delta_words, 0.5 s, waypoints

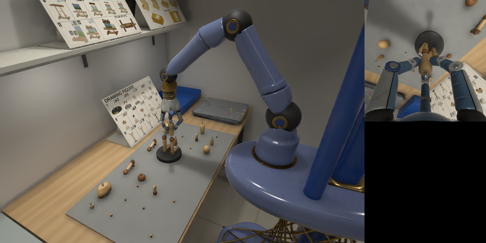R -65 527 866, -1 100 0, -92 -1 40, 23, tips 0 -19 146, 17 10 146, -17 10 146. Base. Camera 1514, -1 50 87, 100 3 0

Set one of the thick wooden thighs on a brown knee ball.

R down 10 close 15t500507497i491494496m509496496 B500500500
